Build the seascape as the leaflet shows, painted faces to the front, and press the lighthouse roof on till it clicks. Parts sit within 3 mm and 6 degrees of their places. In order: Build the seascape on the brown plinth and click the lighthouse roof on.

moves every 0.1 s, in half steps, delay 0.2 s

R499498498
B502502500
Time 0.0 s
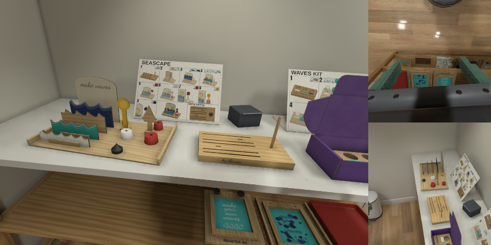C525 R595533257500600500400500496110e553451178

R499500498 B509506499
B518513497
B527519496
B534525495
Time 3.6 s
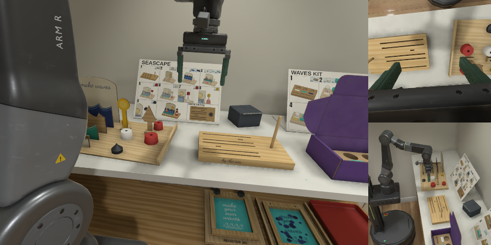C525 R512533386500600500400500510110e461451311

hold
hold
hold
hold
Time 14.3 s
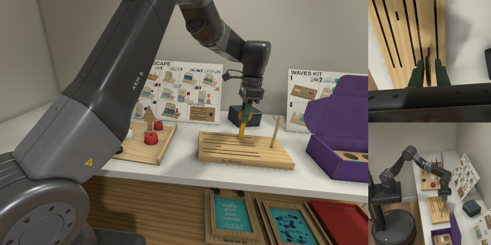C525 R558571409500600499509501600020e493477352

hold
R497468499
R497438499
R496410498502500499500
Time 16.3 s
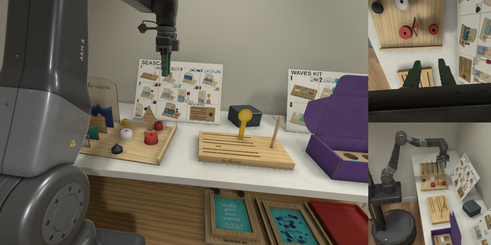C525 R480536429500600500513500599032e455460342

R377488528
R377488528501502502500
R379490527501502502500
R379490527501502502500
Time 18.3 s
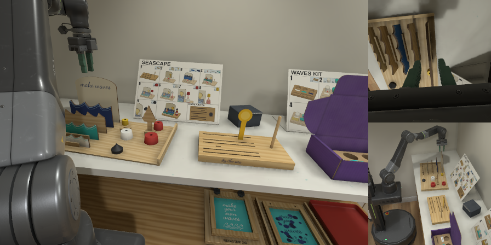C525 R400543451500600500518500598032e421475360

R503568498
R501560497
R501546497
R501524497
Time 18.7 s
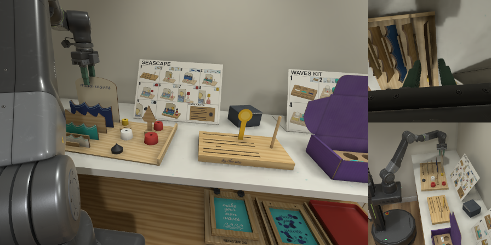C525 R400556451500600500518500598032e420477362

hold
hold
R503498498500498500468
hold
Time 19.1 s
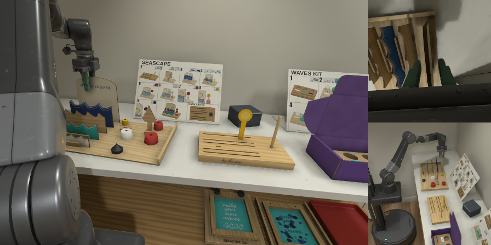C525 R400561451500600500518500598032e419478363

hold
hold
hold
hold
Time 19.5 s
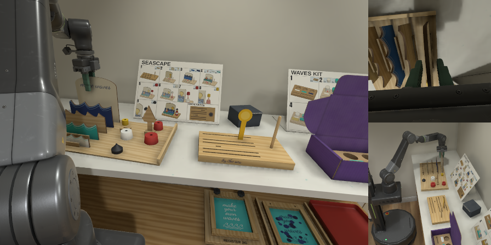C525 R400561451500600500517500599015e420478363

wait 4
R505496497
hold
hold
hold
R503466498
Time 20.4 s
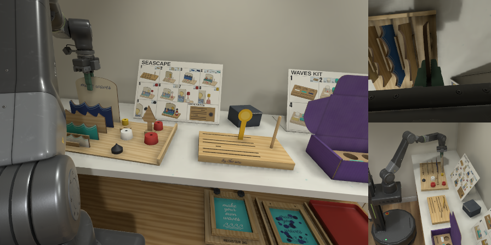C525 R401561450500600500517500599005e420477363

R505434497
R523412492
R549406487
R585418480
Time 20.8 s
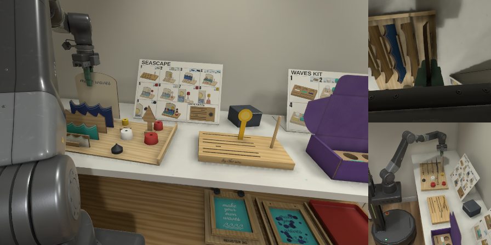C525 R401554450500600500517500599005e420476361

R611440472
R623458469500498500500
R628466468
R628468468500498500500
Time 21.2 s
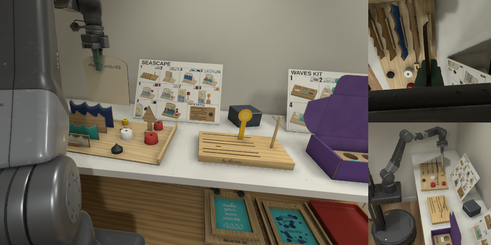C525 R417537446500600500517500599005e430468354

R628470468499498498500
R629470467499498498500
R629470467499496498500
R628470468
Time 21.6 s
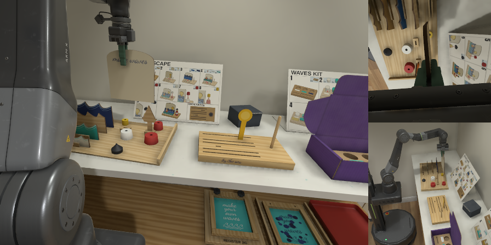C525 R445530439500600500515500599005e441462347

R626470469500498500500
R628470468500498500500
R628470468501498497500
R628470468501498497500
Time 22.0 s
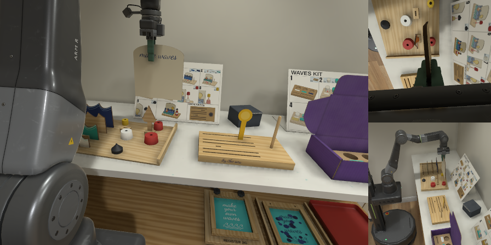C525 R473524432499600500513500599005e451460342

R626470469499496498500
R628470468
R626472469
R627476467502498499500
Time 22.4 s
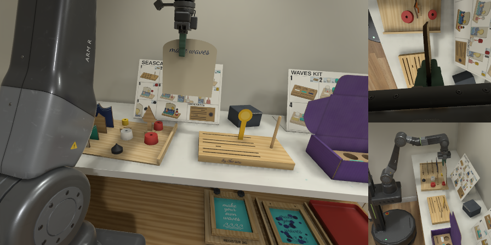C525 R505517424500600500510500599005e464461342

R623484469
R607510473
R580540480
R543576488
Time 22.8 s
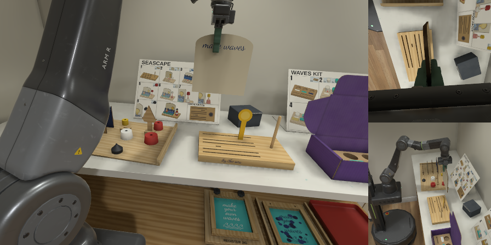C525 R529513418500600501509499600005e473464344

R513606494
R498620497
R496618498
R496596498
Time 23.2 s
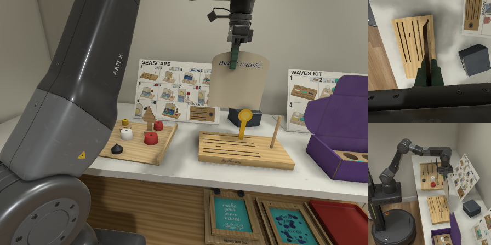C525 R541533415500600500509500600005e480467346

R496568498
R496532498
hold
hold
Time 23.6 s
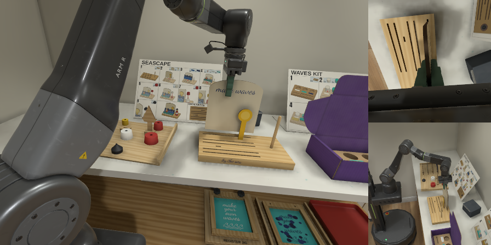C525 R541551415500600500509500600005e481468348

hold
hold
R497498499
R494498499
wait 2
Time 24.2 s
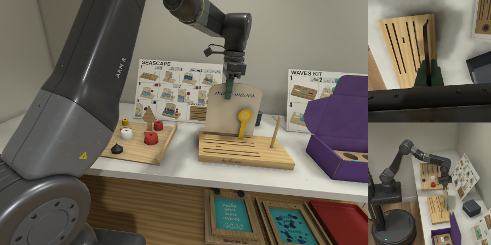C525 R541552415500600500509500600005e481469348

hold
R497504499
R497510499
R496512498
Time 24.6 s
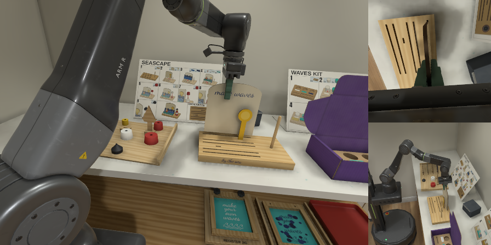C525 R540552415500600500509500600005e481468348

R496508498
R497506499
R499506498
hold
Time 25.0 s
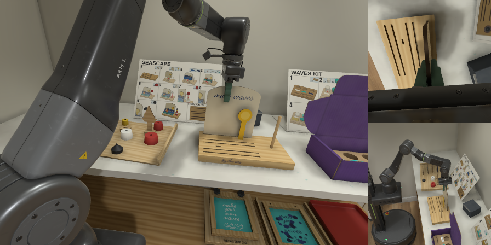C525 R540555415500600500509500600005e481469349

hold
hold
R496492498
R494484499
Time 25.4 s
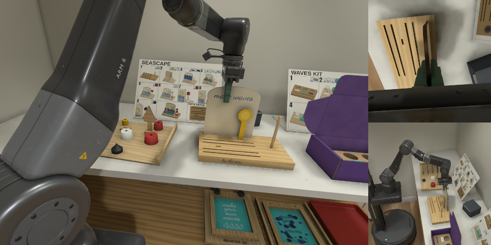C525 R540555415500600501509499600005e481469349

R496484498499498498500
hold
R499496498500500500500
hold
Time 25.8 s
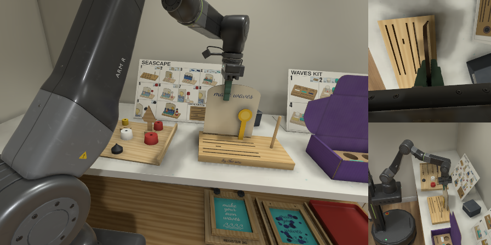C525 R540553415501600500508500600005e480469349

R496498498
R496500498
R497502499
R499504498
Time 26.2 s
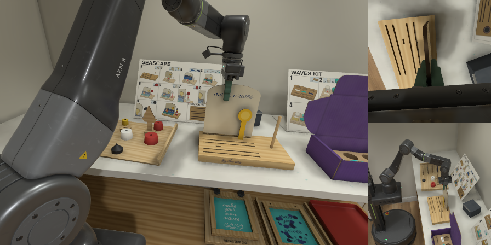C525 R540554415500600500509500600005e481469349

R499506498
R497506499
R496506498
hold
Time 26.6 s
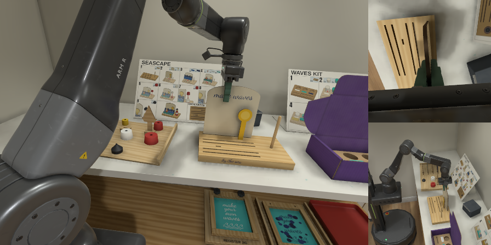C525 R540555416500600500509500600005e481469349

hold
R499498498
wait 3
R497504499
R497510499
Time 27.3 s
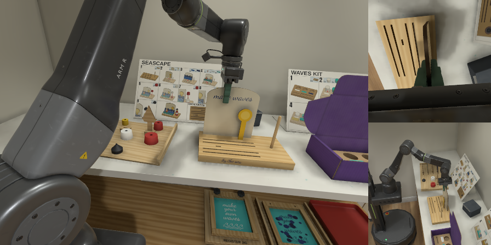C525 R540556416500600500509500600005e481469349

R499512498
R498510497
R498506497
R497502499
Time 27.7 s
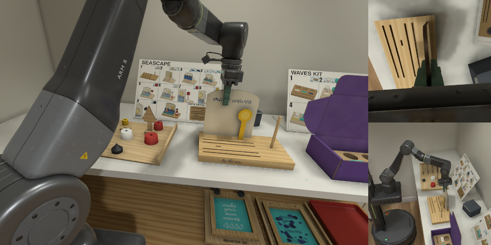C525 R540559416500600500509500600005e481470350

hold
hold
hold
R498498497502500499510
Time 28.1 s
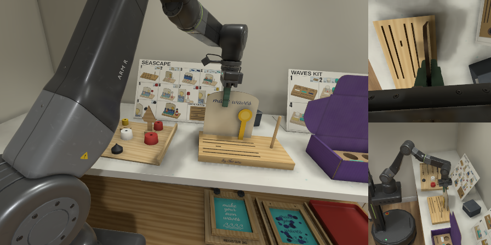C525 R540560416500600500509500600005e481470350

R498498497502500499506
R499498498500500500500
hold
hold
hold
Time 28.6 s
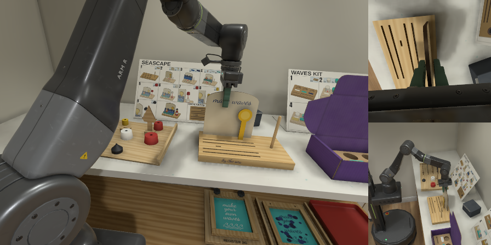C525 R540560416500600500509500600015e481470350

hold
hold
R496496498500500500509
hold
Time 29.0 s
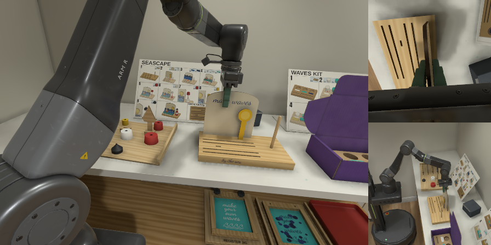C525 R540560416500600500509500600011e481470350

R499498498
hold
hold
hold
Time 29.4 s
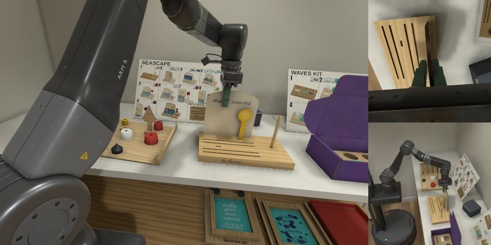C525 R540559416500600500509500600012e481470350

hold
hold
R496498498500500500480
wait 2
R499498498
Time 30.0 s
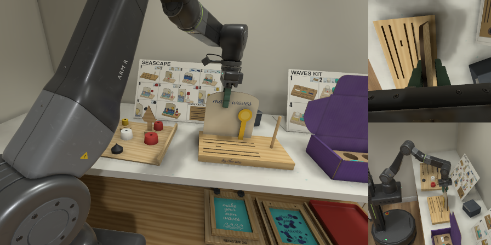C525 R540560416500600500509500600020e481470350

hold
hold
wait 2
R499498498502500499510
R499498498502500499506
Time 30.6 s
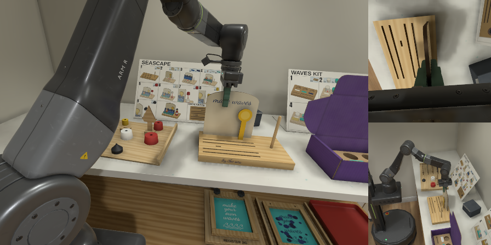C525 R540560416500600500509500600005e481470350

hold
hold
hold
hold
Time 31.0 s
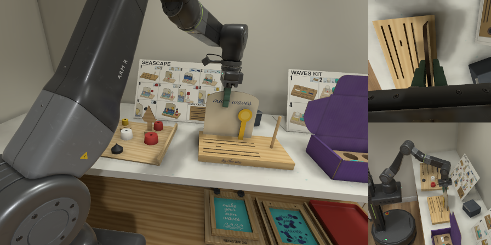C525 R540560416500600500509500600011e481470350

hold
hold
R496498498500500500509
hold
